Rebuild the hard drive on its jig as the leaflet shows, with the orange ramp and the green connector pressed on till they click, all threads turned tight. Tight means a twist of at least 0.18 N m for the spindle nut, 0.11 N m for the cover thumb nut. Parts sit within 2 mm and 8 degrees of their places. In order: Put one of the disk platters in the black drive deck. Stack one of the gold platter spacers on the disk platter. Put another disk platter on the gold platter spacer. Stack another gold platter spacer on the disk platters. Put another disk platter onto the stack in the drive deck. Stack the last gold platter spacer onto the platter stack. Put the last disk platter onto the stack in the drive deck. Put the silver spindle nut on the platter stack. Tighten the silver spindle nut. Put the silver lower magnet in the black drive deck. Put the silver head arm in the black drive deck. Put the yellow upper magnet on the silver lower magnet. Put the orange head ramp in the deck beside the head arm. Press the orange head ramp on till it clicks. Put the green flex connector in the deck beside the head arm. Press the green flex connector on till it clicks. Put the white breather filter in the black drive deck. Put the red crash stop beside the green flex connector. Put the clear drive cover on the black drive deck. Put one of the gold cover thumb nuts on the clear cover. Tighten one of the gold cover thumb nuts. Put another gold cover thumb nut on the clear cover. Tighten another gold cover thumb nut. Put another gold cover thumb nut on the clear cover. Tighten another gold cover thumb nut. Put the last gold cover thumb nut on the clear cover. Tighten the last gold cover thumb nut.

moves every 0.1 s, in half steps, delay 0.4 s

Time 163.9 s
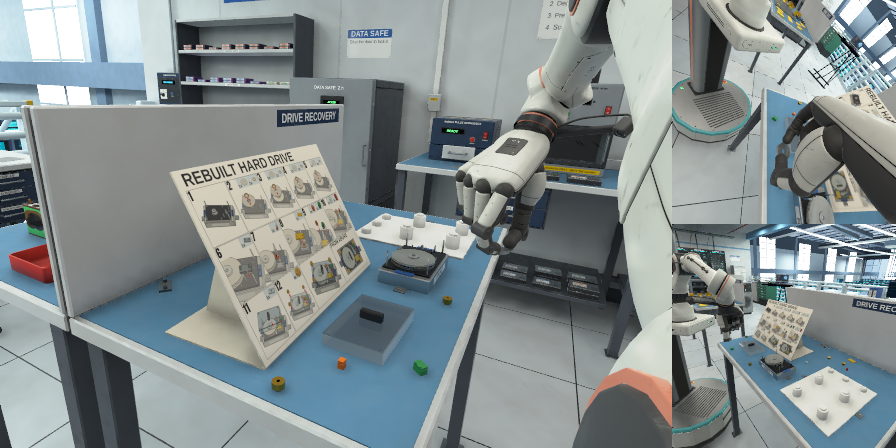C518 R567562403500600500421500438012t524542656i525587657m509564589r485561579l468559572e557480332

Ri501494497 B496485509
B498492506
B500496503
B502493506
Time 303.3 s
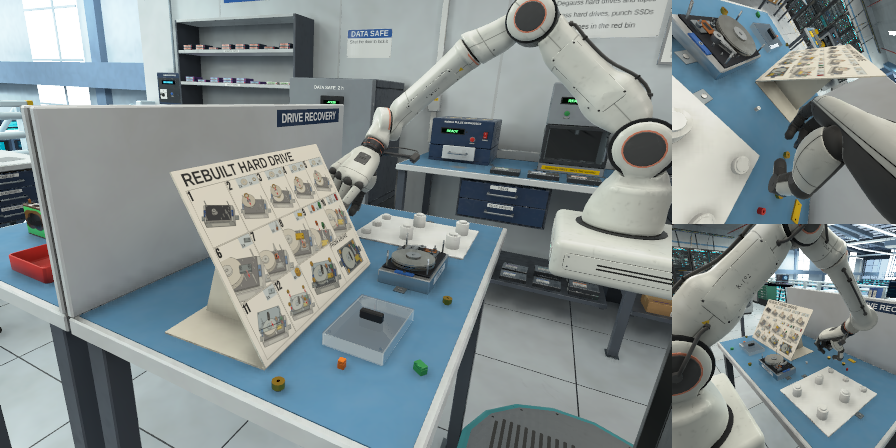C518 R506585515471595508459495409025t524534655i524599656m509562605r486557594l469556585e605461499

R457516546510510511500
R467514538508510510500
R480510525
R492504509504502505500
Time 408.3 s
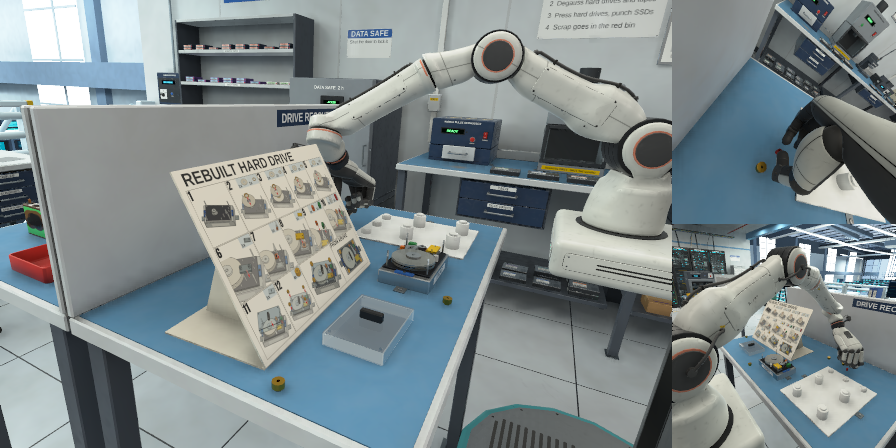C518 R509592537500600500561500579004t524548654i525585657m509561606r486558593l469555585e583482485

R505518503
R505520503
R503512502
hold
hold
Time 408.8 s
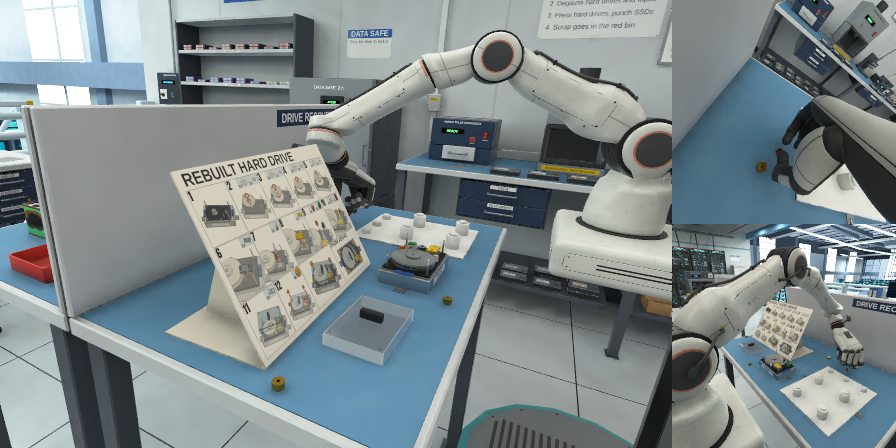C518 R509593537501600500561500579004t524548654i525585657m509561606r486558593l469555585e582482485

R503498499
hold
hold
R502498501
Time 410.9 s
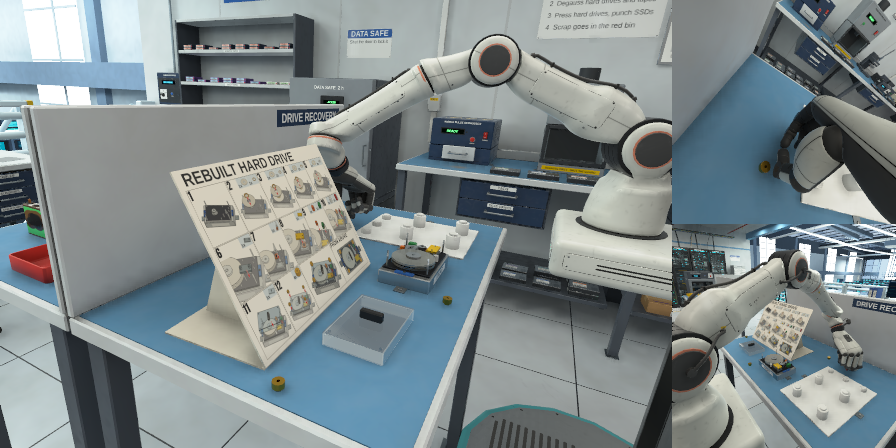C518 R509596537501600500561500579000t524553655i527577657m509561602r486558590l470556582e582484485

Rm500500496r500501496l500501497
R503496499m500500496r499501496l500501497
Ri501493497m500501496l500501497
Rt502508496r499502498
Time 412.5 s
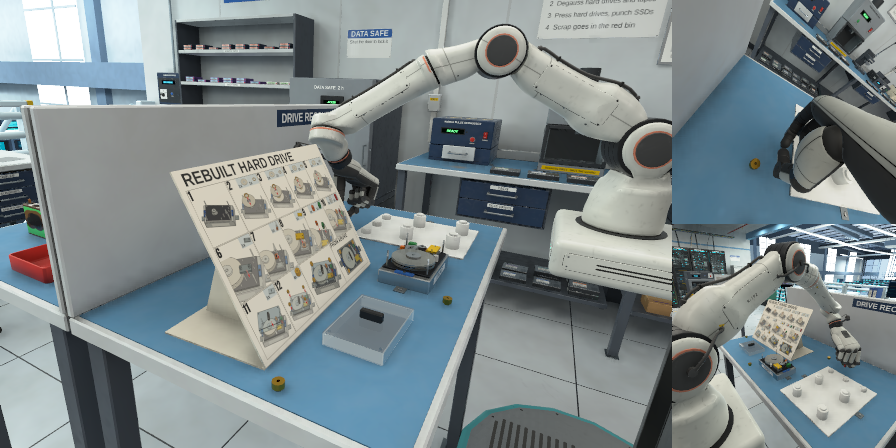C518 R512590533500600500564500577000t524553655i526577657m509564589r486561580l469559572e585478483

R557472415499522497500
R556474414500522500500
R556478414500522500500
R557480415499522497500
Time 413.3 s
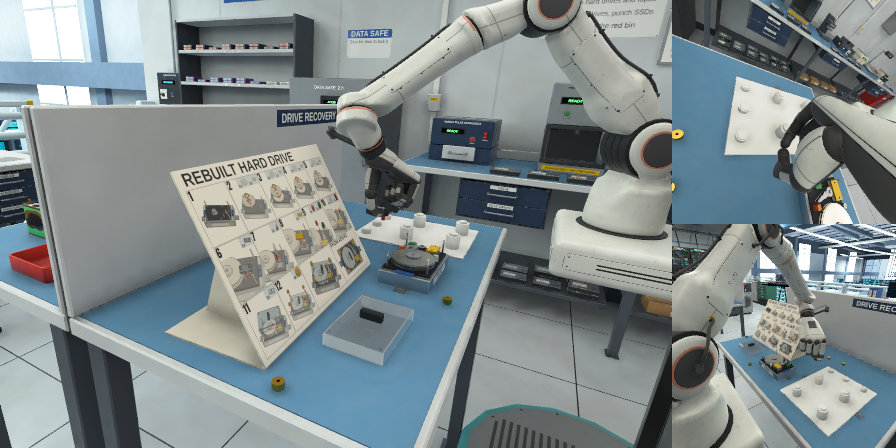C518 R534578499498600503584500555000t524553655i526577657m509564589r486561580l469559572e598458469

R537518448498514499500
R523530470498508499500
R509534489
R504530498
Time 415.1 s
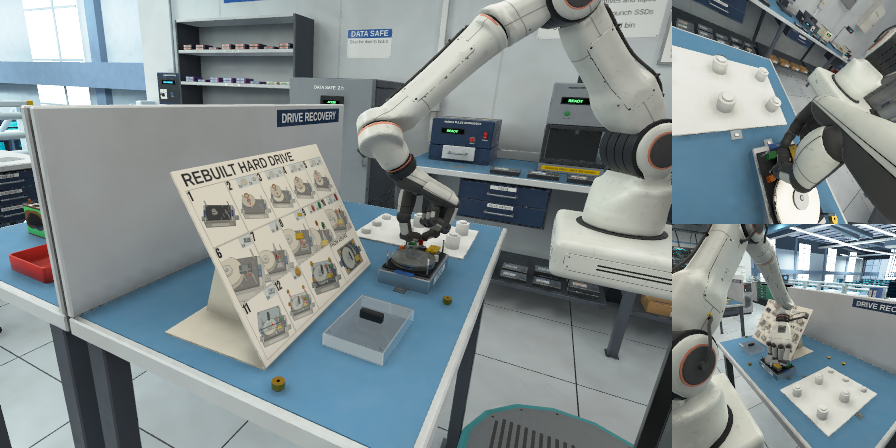C518 R552584472504600503594495534000t524553655i526577657m509564589r486561580l469559572e601456461

R502506501
R502506501
hold
hold
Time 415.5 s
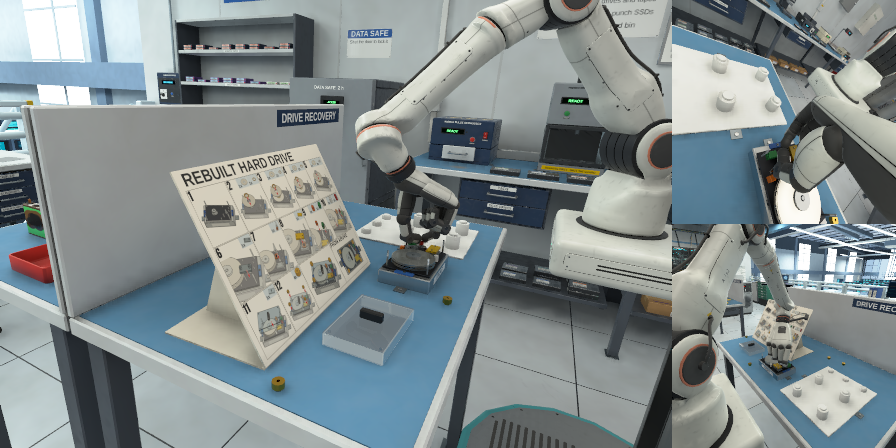C518 R552585472505600503594494535000t524553655i526577657m509564589r486561580l469559572e600457461

hold
hold
Rt501504498i501497498
R504498500t500500499i500499500
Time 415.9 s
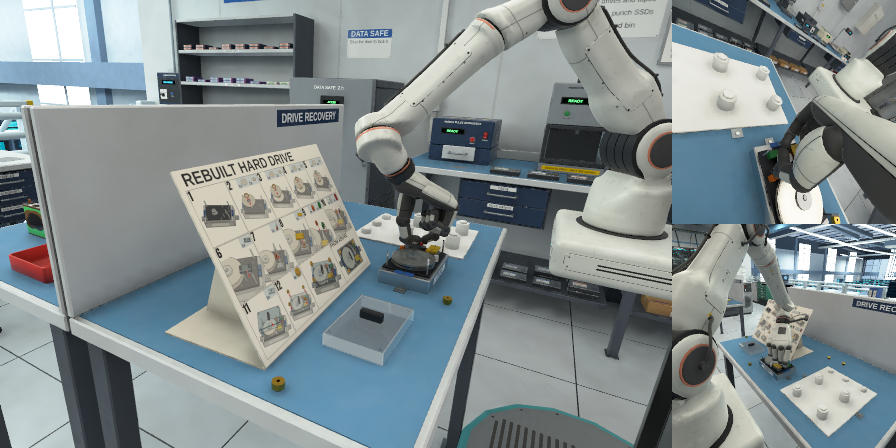C518 R552586472505600503594494535000t524554654i526577657m509564589r486561580l469559572e599458461

Rt500499500i500501500
Rt500498500i500502500
Rt500497501i500503500
Rt500496501i499506500m500498507r500499502l501498505
Rt500498500m500497510r500495505l500498504
Rm500499508
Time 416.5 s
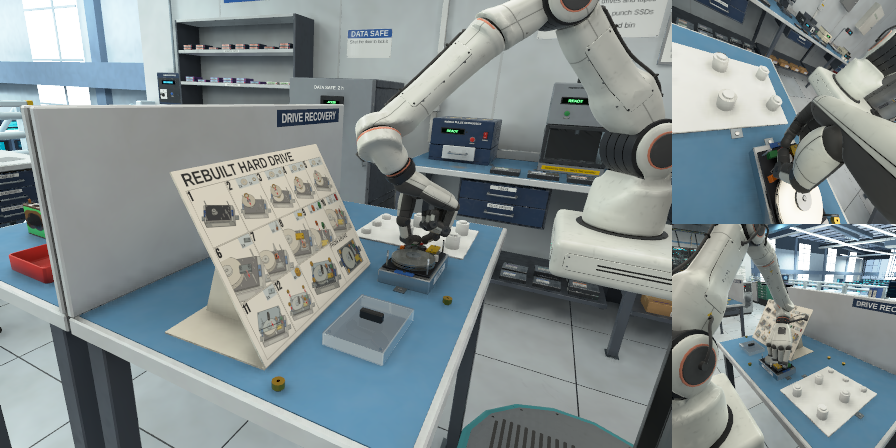C518 R552586472505600503594494535000t524553654i526578657m509564589r486561580l469559572e599457461

Rt500499500m500500503r500498504l500500502
Rm500500503r500500503l500500504
Ri500499499m500499504r500502506
R503498502m500500503r500501505l501500502
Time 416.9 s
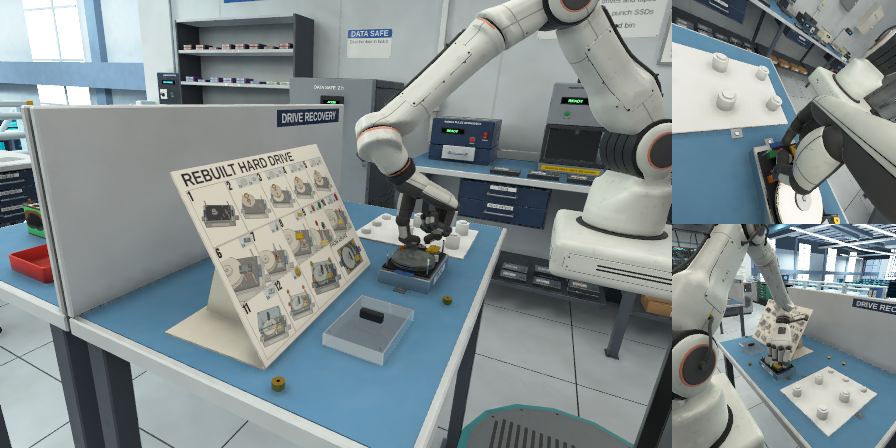C518 R552586472505600503594494535001t524550654i525584657m509562597r486557584l469557576e599457461

R503494502m500500503r500500503l501500502
R503488502t500501500m500501502r500500502
R510486504499500502500m500501503r500500502l500500502
R520492505497500508500r500500502l500499502
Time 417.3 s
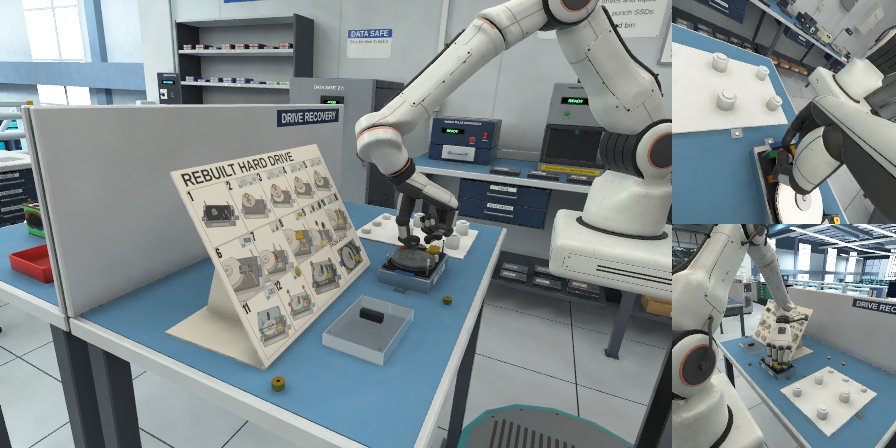C518 R552586472505600503594494535002t524549654i525584657m509561601r486557589l469557580e599457461

R520500505496500510500
R512506503m499500501r500500501l501499501
R504510500l501499501
R502510501m500500501l501499501
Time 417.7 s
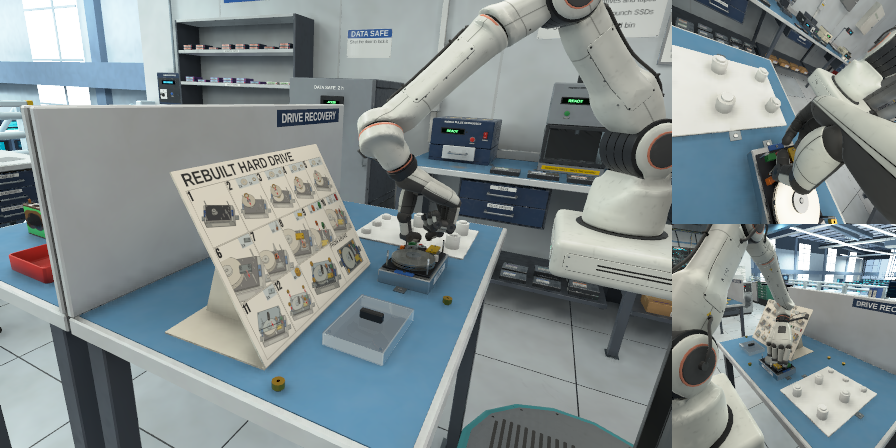C518 R554584473502600502594497535001t524550654i525584657m509562604r486557593l469557582e602455461

R502508501m500500501
R502506501
R504506500t500499501
hold
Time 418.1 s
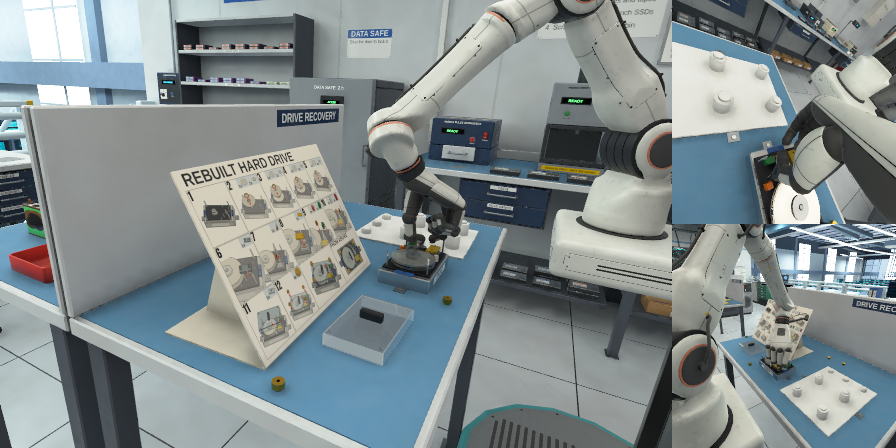C518 R555586473500600501594499535001t524550654i525584657m509562605r486557594l470555584e604454462

Rt500498502
hold
hold
Rt500498503
hold
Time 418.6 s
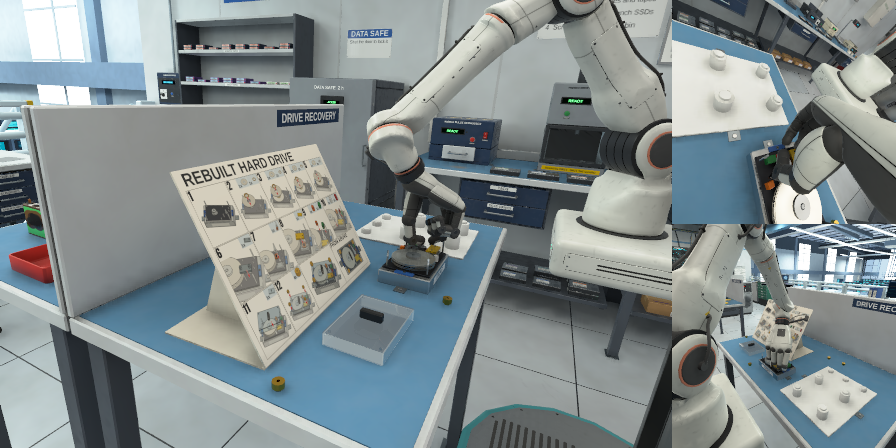C518 R555587473500600501594500535001t524551653i525584657m509562605r486557594l470555584e603454461

Rt500497503
Ri501500500
R503492502m499500500
R503470502t500497503
R498446492501498498500t500499501i499500500m500501500
R488434474501492498500t500501499m501500500
R484446469501490498500t500502498
R494474482i500499500
R499494497500500500500
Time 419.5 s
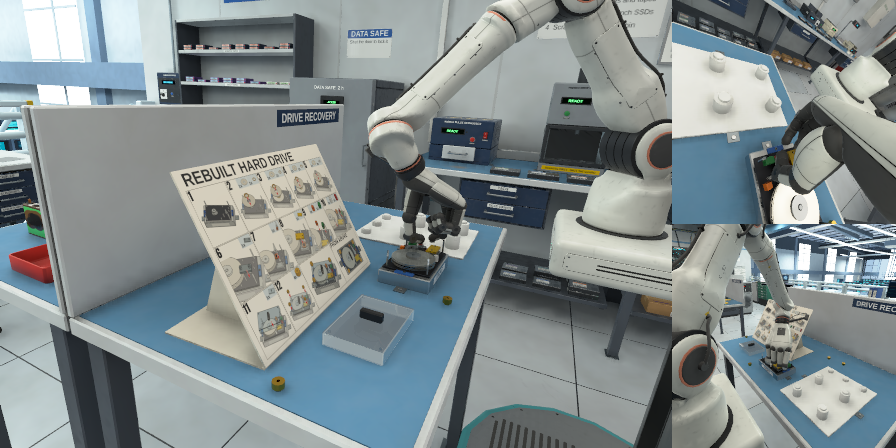C518 R555584473500600501594500535003t525548656i526584657m508562605r486557594l470555584e605453462

hold
hold
Rt500499502i499502503m500500502
Rt500490510i498515514m499501514
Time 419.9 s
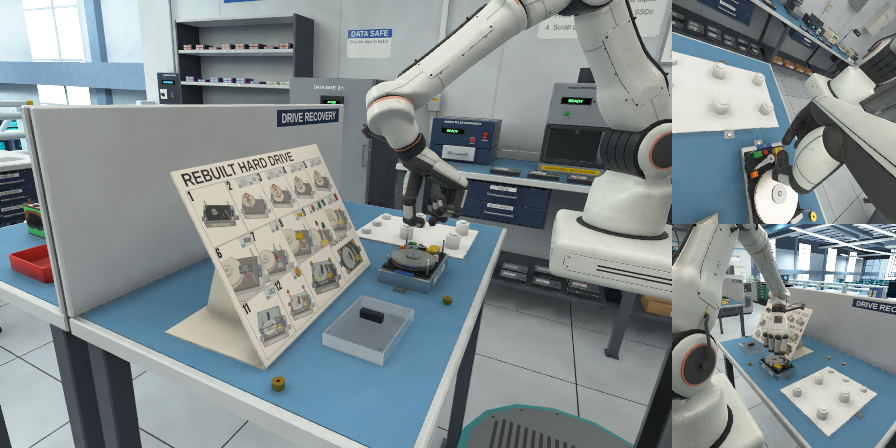C518 R553574468501600502592498539002t525549655i525584657m509562605r486557594l470555584e608451459

Rt499466522i499537522m497520549
Rt499452520i506550517m498558566
Rt500453510i505544505m499574554
Rt498468499i508522499m502566522
Rt498483497i505511497m503536503
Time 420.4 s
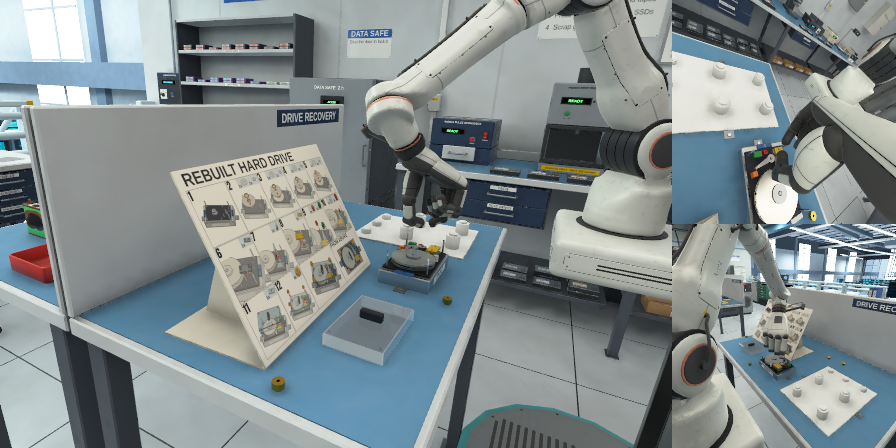C518 R552574468501600502592499539006t525547658i524589663m509561609r486557594l470555584e608451460

hold
Rt499497499
Rm500501500
R493496484500494500500t500509501i501498499m500495500
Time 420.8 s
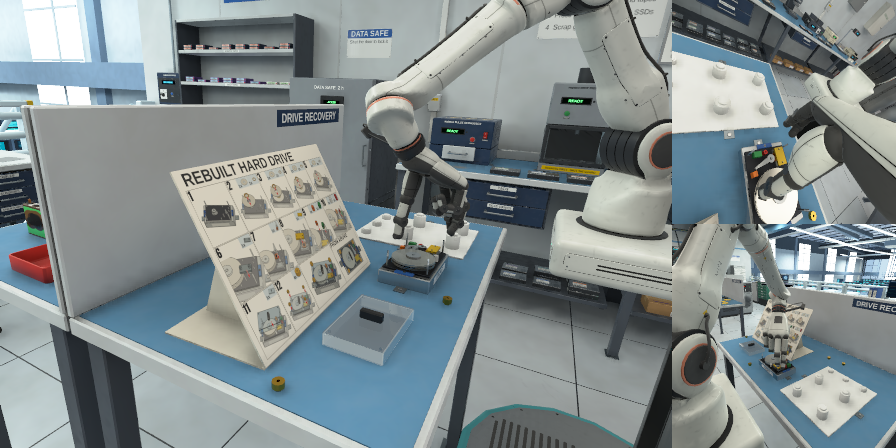C518 R552574468501600502592499539126t524492677i530644678m507634679r486557594l470555584e608451460

R479490454500486500500t500515502i501493500m500489500
R464488428500480500500t500516501i500491500m500489500
R456490416500476500500t499512500i500490499m500488500
R454494410500474500500t499510500i500491500m500488500
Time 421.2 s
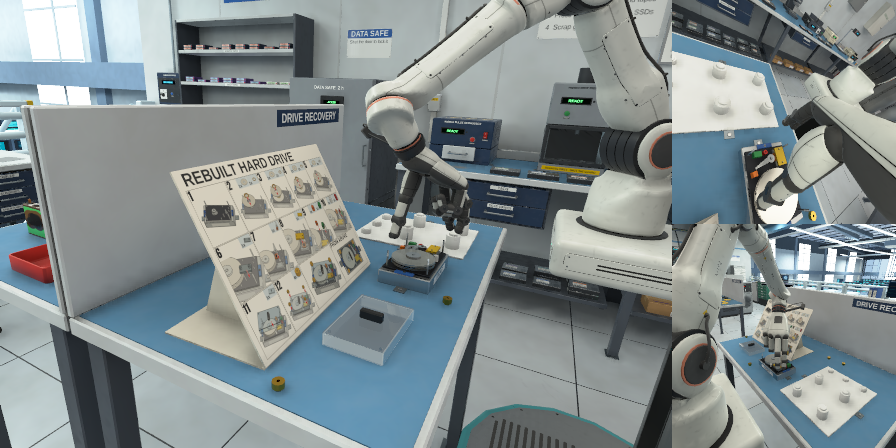C518 R552574468501600502592499539136t522485675i533643679m509649678r486557594l470555584e608451459

R454500410500474500500t500512500i500490500m500488500
R454504410498474499500t500512500i500488500m500488500
R453506409498474499500t500510500i500490500m500488500
R453508409500474500500t500509500i500490500m500488500
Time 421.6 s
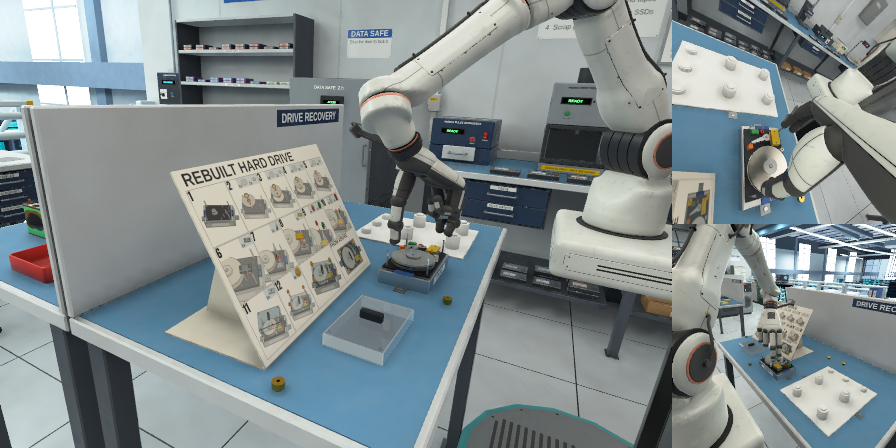C518 R545572454501600502586498551111t522502677i533634678m509636678r486557594l470555584e605454452

R453512409499474502500t500509500i500489500m500488500
R454516410499474502500t500509500i500489500m500488500
R453518412499476502500t500509500i500488500m500488500
R456518416499476502500t500509500i500487500m500488500
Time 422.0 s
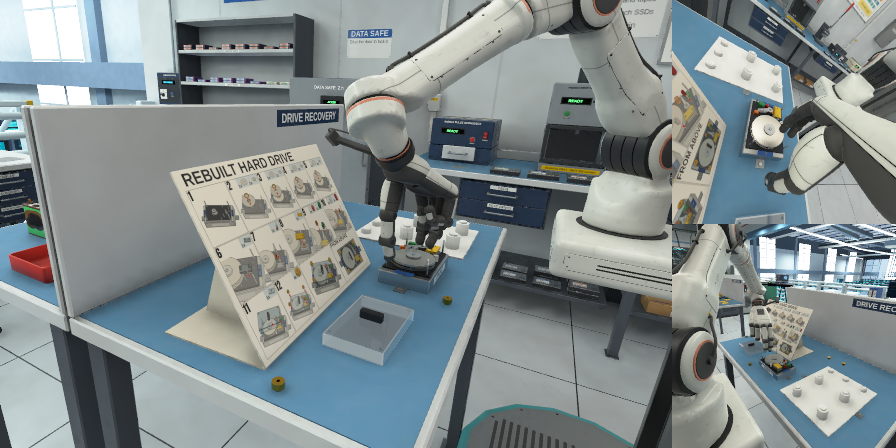C518 R535573434503600503574496567082t521516677i533619678m509620678r486557594l470555584e598463441

R461518426499478502500t500510500i500487500m500488500
R468516442499482502500t500510500i500494500m500494500
R475514454499486502500t500499500m500499500
R483510471499490502500t500503499i500496499m500497499r500500499l500501500
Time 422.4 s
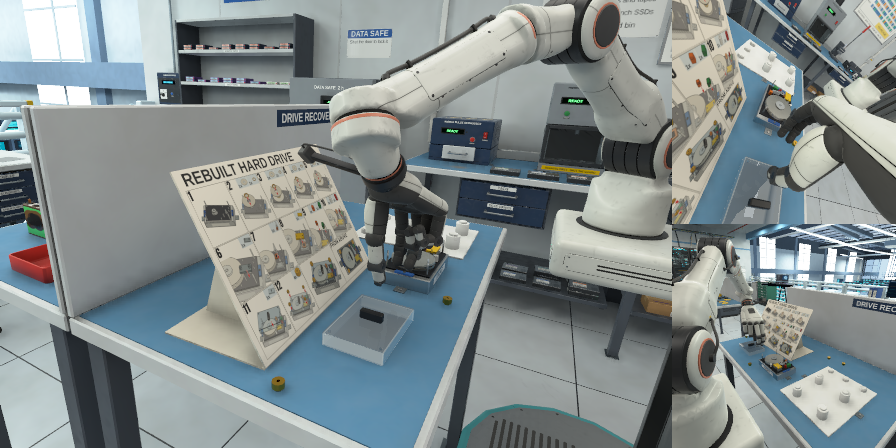C518 R524577412503600504558494581054t521528677i533604678m509603678r486557594l470555584e591482426

Rt500502500i500497500m500497500r499500500
Rt500504499i500498499m500499499r499500500
R501496503t501507499i500497499m500497499r500500498l501500498
Rt500501500i500499500m500499500r501500500l501500501
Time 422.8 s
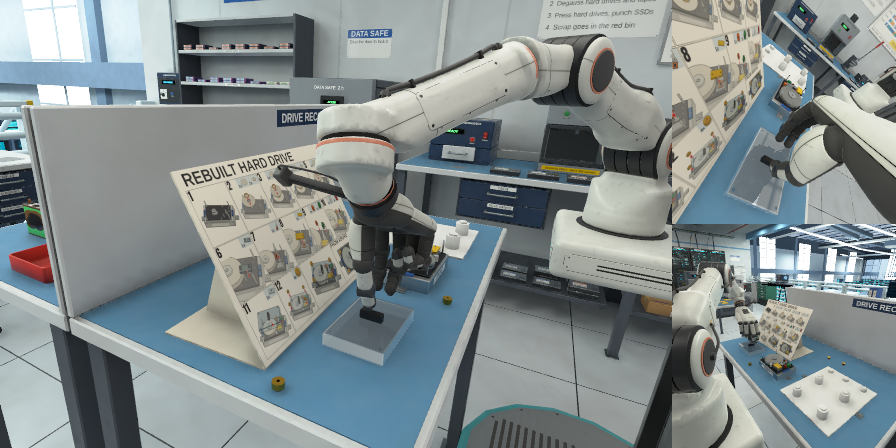C518 R518580400504600505549493587037t521537677i533595678m509595678r486557594l470555584e589493420

Rt500504500i500498500m500497500r500500499l501500500
Rt500507498i500497499m500497499r500501496l500501497
Rt500499500i500501500m500501500r500500501l500500501
Rt500497501m500503501
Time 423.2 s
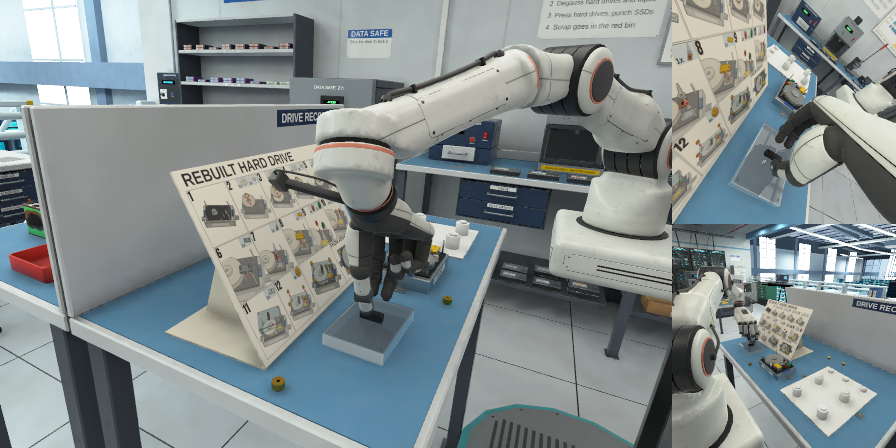C518 R517581399503600505547494588030t522540676i533591677m509592677r485557593l470556584e588495419

Ri500503501l500500502
R503500502l500500501
R503514502
R503528502499500502500
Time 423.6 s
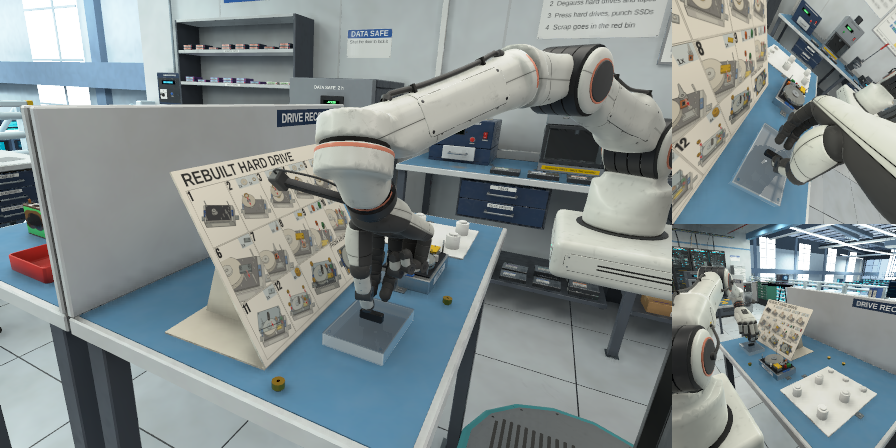C518 R517581398503600505547494588022t522546675i533589677m509589677r486558591l470556582e588495419

R503528502
R502518501
R502508501
hold
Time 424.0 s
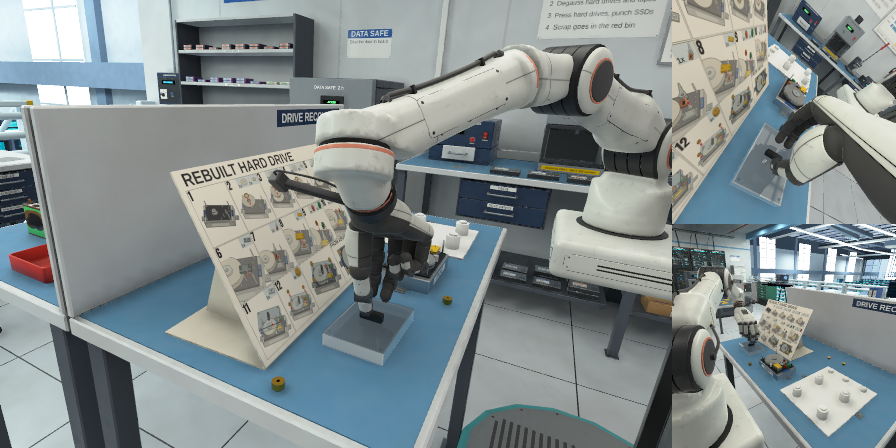C518 R517582399503600505547494588030t521541677i533592678m509592678r486557594l469556585e588495419

hold
hold
hold
Rt500506500i500496500m500495500
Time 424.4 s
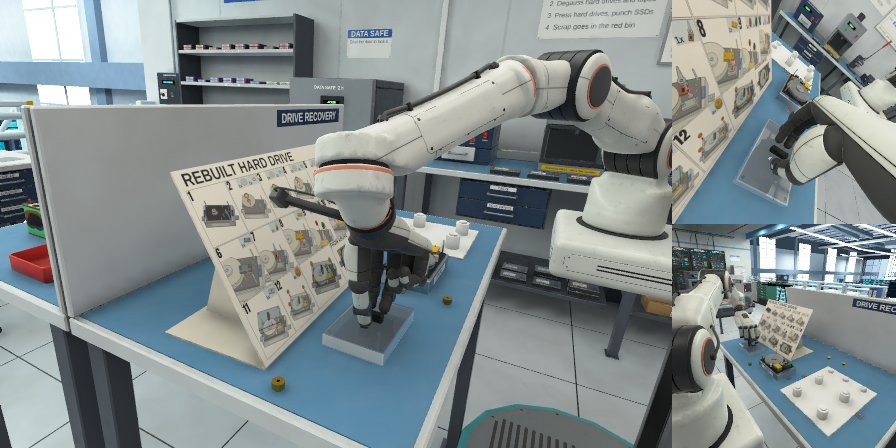C518 R517587398502600505547495588030t521541677i533592678m509592678r486557594l469556585e588497419

hold
Ri500495500m500495500
Rt500505500i500495500m500495500
Rt500504500m500495500
Rt500505500i500495500m500495500
Rt500505500i500495500m500495500
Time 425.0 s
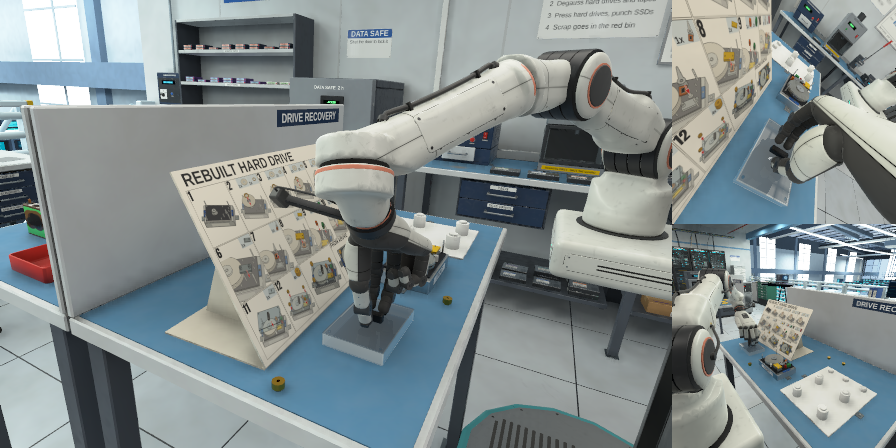C518 R517587399502600504547495588021t522546677i533588678m509588678r486557594l469556585e588497419

Rt500505500i500495500m500494500
Rt500502499i500499499m500499499
Rt500509497i499497499m500497498r500500498l501500498
Rt501516494i499494497m499494496r500500496l501500496
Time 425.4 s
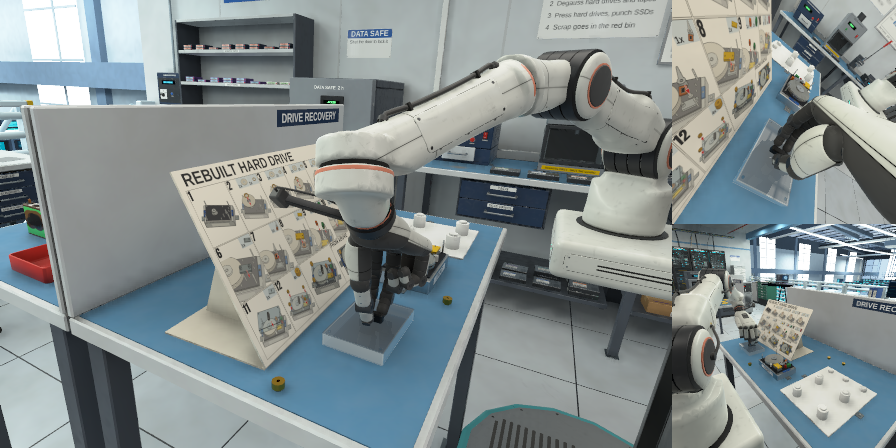C518 R517587399502600505547495588011t522551677i534583678m509582678r486557594l469556585e588497419

Rt501519493i498491497m499491496r500500496
R503492502r500500496l501501496
R503484502m499491496r500500496l501501496
R504478505r500500496
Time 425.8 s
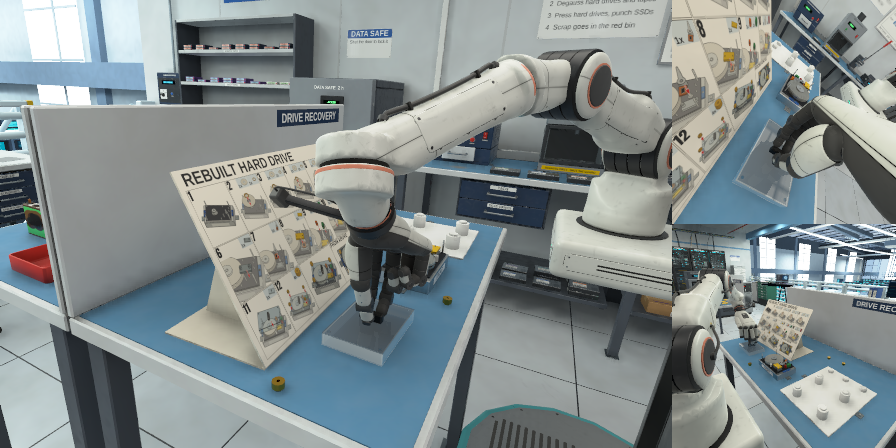C518 R517587399502600505547495588009t522551677i534581678m509581678r486557594l470556585e588497419

R506474509r500501496l500501497
R510470518m500491496r500501496l500501497
R516466531501500498500
R523464547r499501496l500501497
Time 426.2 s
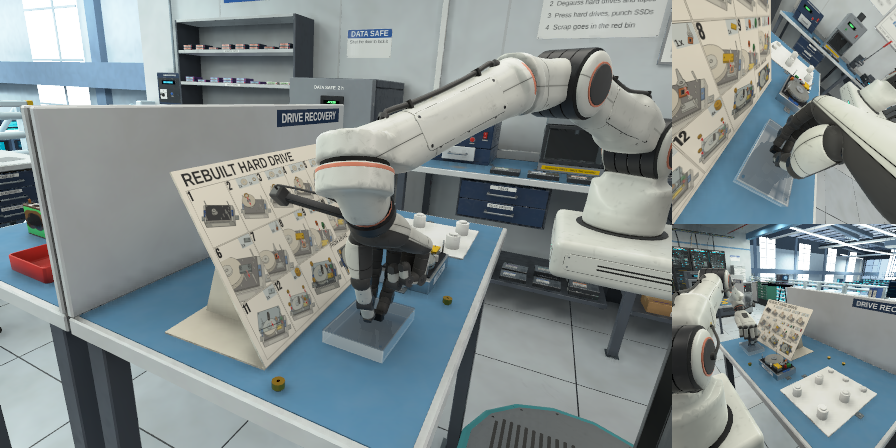C518 R517585399502600504547495588007t522553676i533581678m509581678r486557588l470557579e588496419

R530460561503500499500
R537458573504500498500
R542458580r500502499l500501499
R543464586
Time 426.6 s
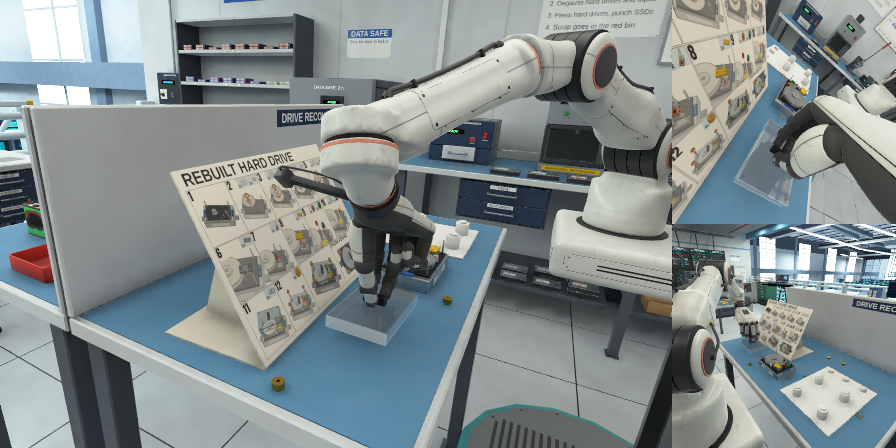C518 R518580402502600505547495588007t521553676i533581678m509581678r487558583l470558575e590488422

R546468590
R548476589r499502499l500500499
R550482590
R550490590
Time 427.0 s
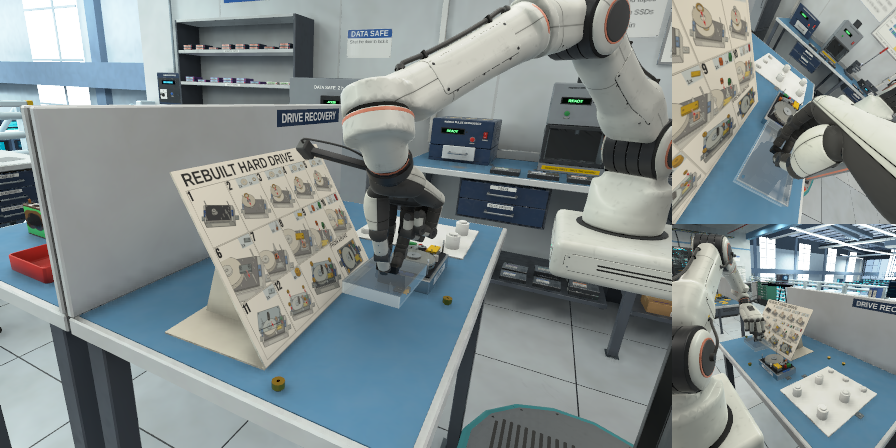C518 R525571417503600505546494588007t521553676i533581678m509581678r486559580l469559573e596471430

R548496586500500500500
R542502576
R536504560
R528506546
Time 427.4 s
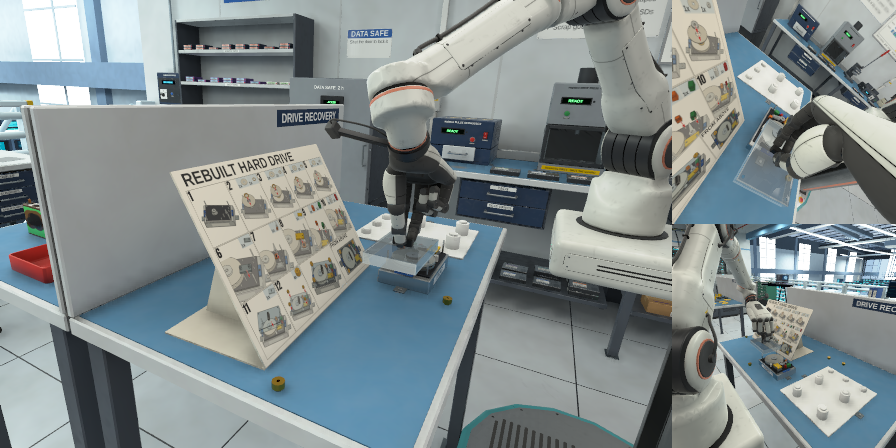C518 R534566437503600505546494588007t521553676i533581678m509581678r485561580l468560572e606457441

R522506537500500500500
R516504524
hold
R503498502
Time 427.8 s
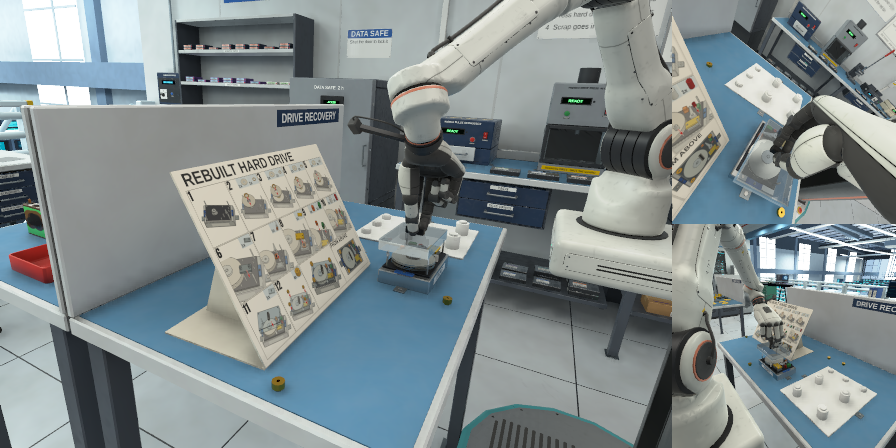C518 R544567454503600504546495588007t521553676i533581678m509581678r485561579l468560572e614448450

hold
hold
hold
hold
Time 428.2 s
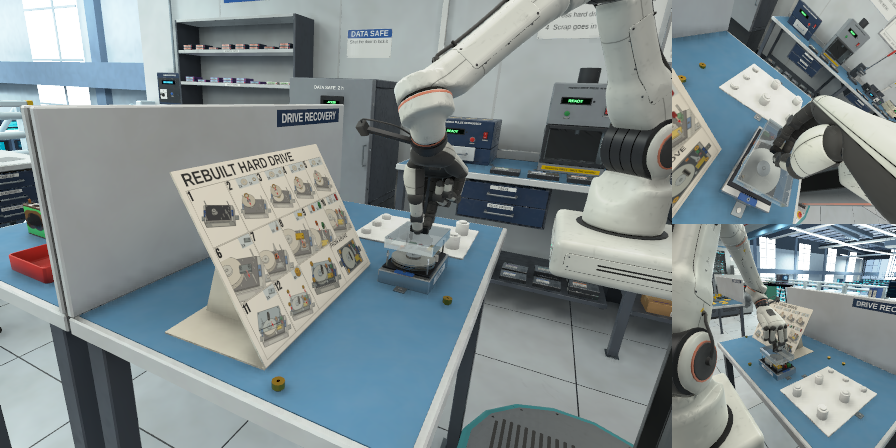C518 R546568458502600504546496589007t521553676i533581678m509581678r485561579l468560572e616447451

hold
R502502501502498501500
R499506502
R501508503
R501506503
R502506501
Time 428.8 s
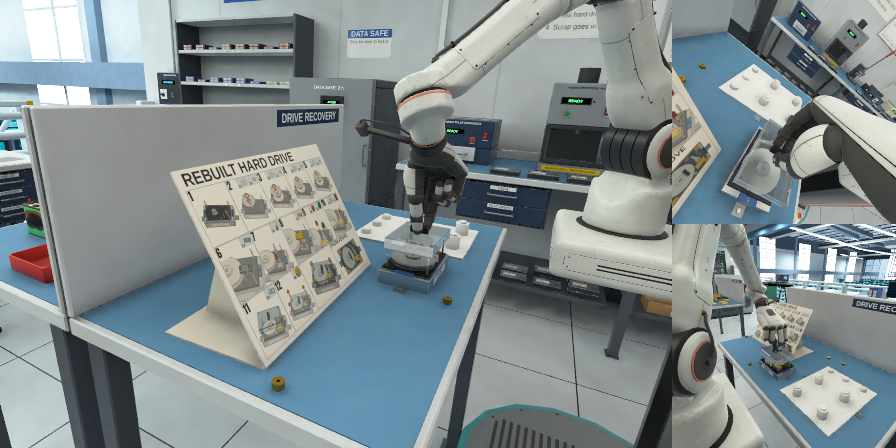C518 R546568458502600504546495589007t521553676i533581678m509581678r485561579l468560572e615447451

R503506499
R503506499
R503506502
R503506502
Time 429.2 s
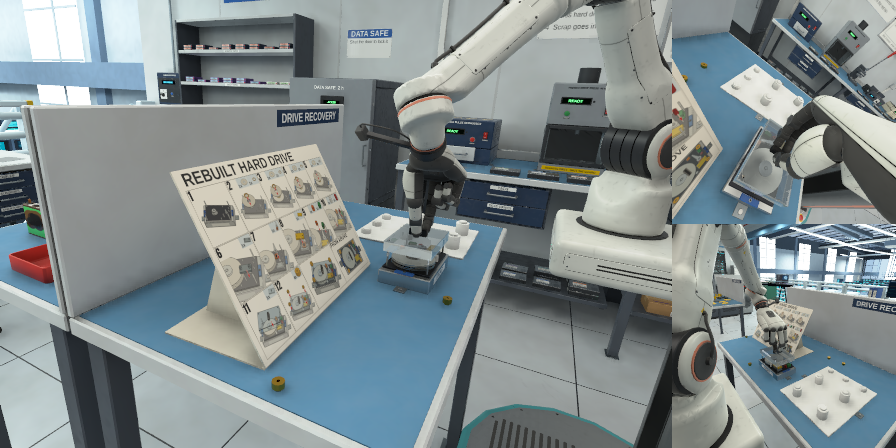C518 R546570458502600505545495589007t521553676i533581678m509581678r485561579l468560572e614448450

R502506501
R502508501
R502508501
R502506501
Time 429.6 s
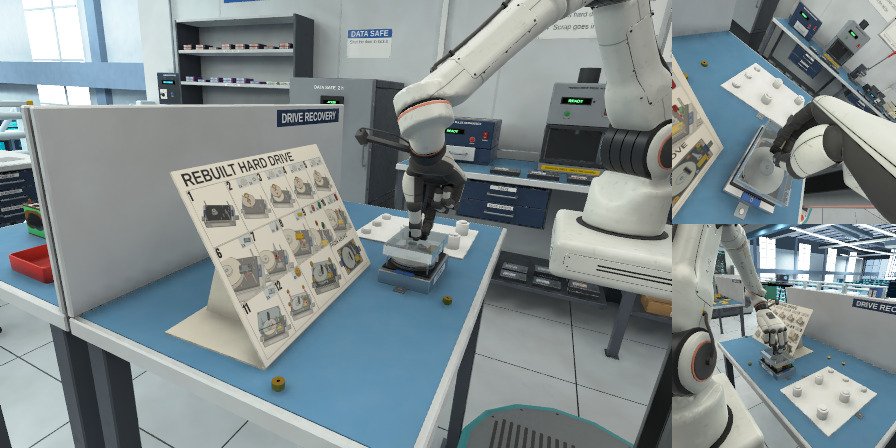C518 R546572458502600505545495589007t521553676i533581678m509581678r485561579l468560572e614448450

R502506501
R502508501
R503508502
R503508502
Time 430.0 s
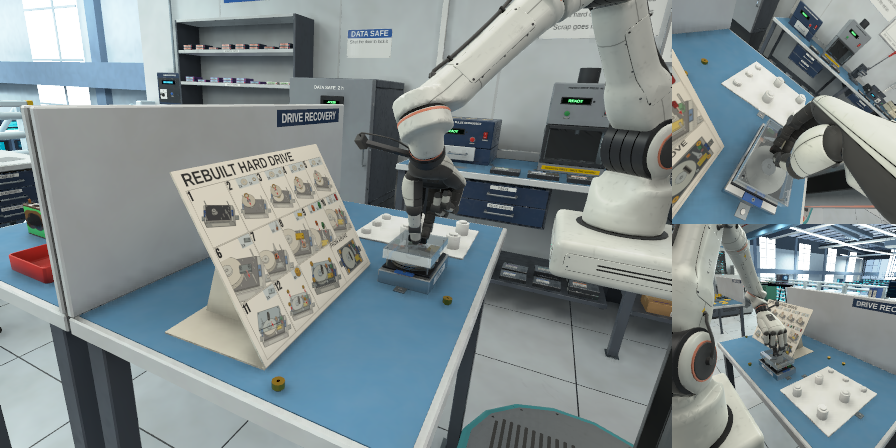C518 R546574458502600505545495589007t521553676i533581678m509581678r485561579l468560572e613449450

R502508501
R502508501
R502506501
hold
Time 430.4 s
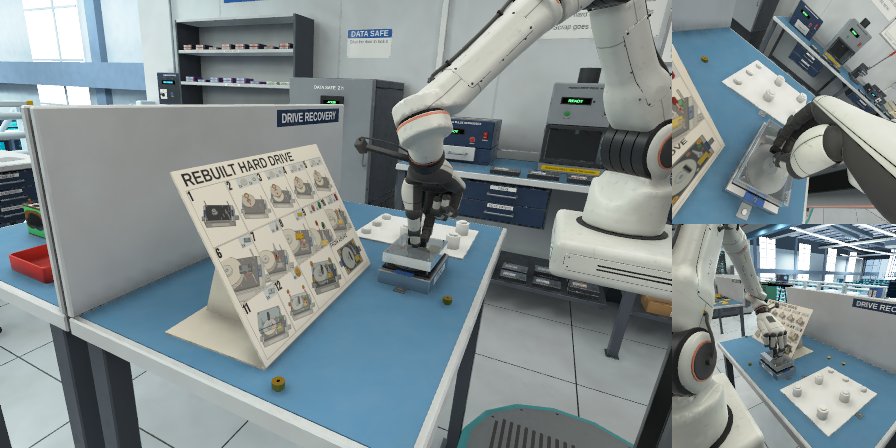C518 R546576458502600505546495589007t521553676i533581678m509581678r485561579l468560572e612450449

hold
Rt502517495i499491497
hold
hold
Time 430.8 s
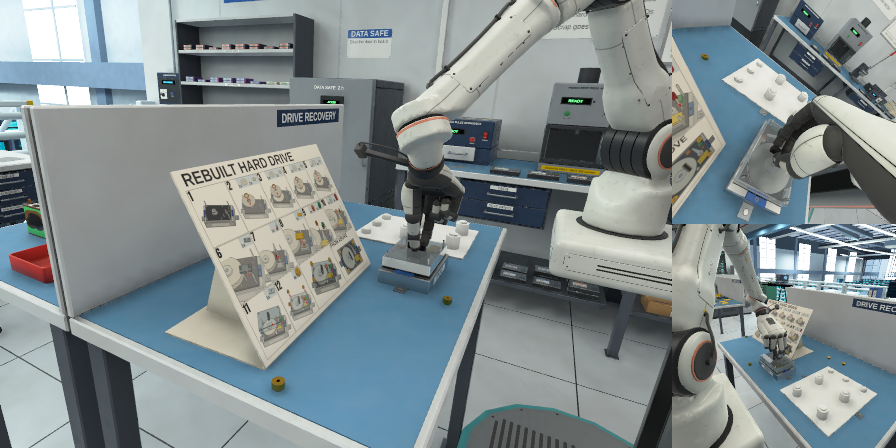C518 R546578458502600505545495589006t521553676i533581678m509581678r485561579l468560572e611450449

R502500501t501509497i499496498m500495498
Rt500500499i499500500m500499500
Rt500499500i500501500m500501500
Rt500499500i500502500m500502500
Rt500498500i500502500m500503500
Rt500497500i500503500m500503500
Rt500495500i500503500m500504500
hold
Rt500496500
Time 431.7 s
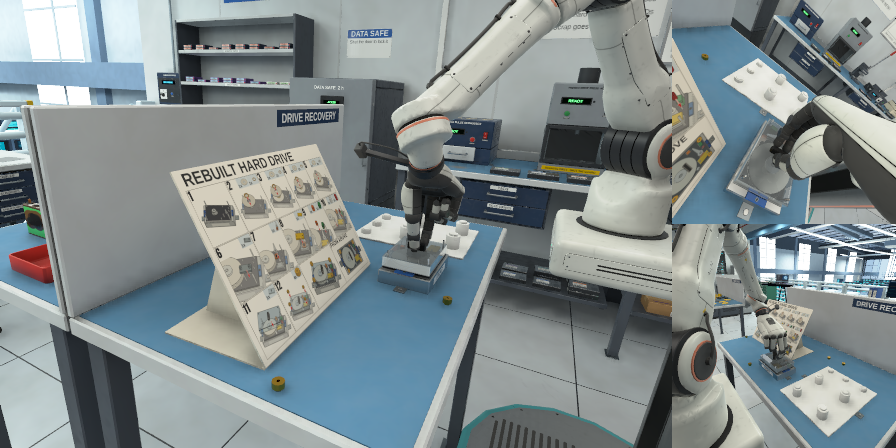C518 R546578458502600505545495589010t521551676i534582678m509582678r485561579l468560572e611450449

Rt500497500
Rt500497500
Rr501500500l499500500
R502492501t500498501
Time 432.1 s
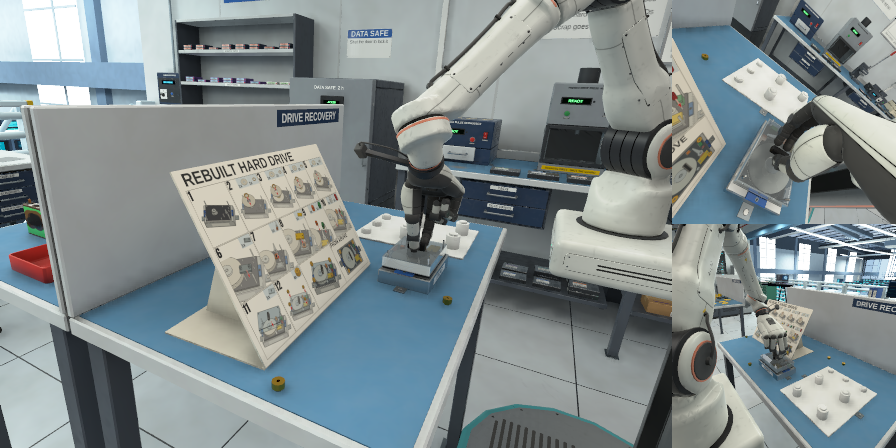C518 R546578458502600505545495589017t521548676i534586678m509586678r485561579l468560572e611450449

R502482501t500499501
R505472496t500501501r500497503l502498503
R511468490i500501500r499498505l501499505
R511476490t500501500r500496507l501498505
